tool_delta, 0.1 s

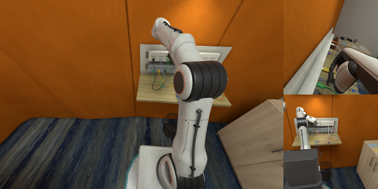R 259 380 669, 8 96 27, 98 -4 -19, 0, tips 23 56 154, 27 76 156, 9 62 95, -14 59 85, -31 57 77. Base. Camera 1418, 0 74 67, 100 0 0

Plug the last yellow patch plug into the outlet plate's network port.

R506499502500500500501t503511495i502489494m500500500r500500499l501500499 B500500500
